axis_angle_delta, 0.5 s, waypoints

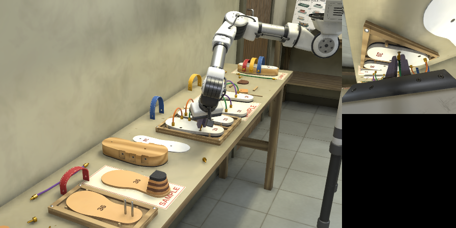R 593 380 63, 34 -44 -83, 74 67 -5, 10. Base. Camera 74 1677 659, 42 -83 -37, -89 -45 0

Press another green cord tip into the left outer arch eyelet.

position: 0.1 -0.2 -0.8; gripper: 0.0
base: 0.0 0.0 0.0
